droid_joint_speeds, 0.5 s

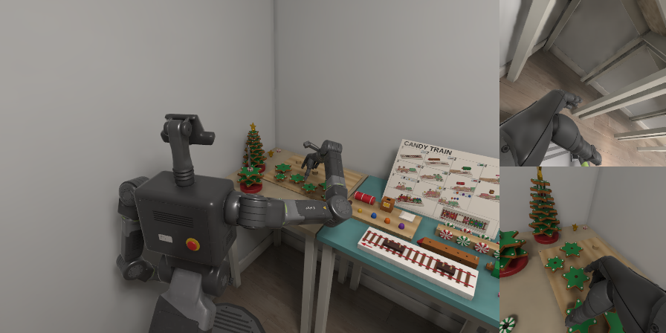R joints 63 50 -33 79 85 -77 6, 579 -306 960, -12 39 -91, 96 29 0, 64, tips 15 -6 125, 15 101 125, 7 44 74, -10 40 66, -21 39 59. L joints -12 13 -29 61 127 -39 -47, 180 0 494, -18 -96 -23, -94 10 33, 96, tips 15 12 123, 21 -106 124, 4 -106 125, -13 -107 122, -28 -104 102. Torso joints 240. Base. Camera -620 -468 1670, 82 31 -49, 32 -95 -6

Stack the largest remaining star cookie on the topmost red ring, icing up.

[-0.09, 0.17, 0.04, -0.33, -0.04, 0.21, -0.05, 0.34, 0.000, 0.000, 0.000, 0.000, 0.000, 0.000, 0.000, 0.000, 0.000, 0.000, 0.000, 0.000, 0.000, 0.000, 0.000, 0.00, 0.00, 0.00, 0.00, 0.00, 0.00, 0.00, 0.00, 0.000, 0.000, 0.000, 0.000, 0.000, 0.000, 0.000, 0.000, 0.000, 0.000, 0.000, 0.000, 0.000, 0.000, 0.000, 0.000, 0.000, 0.000, 0.000]
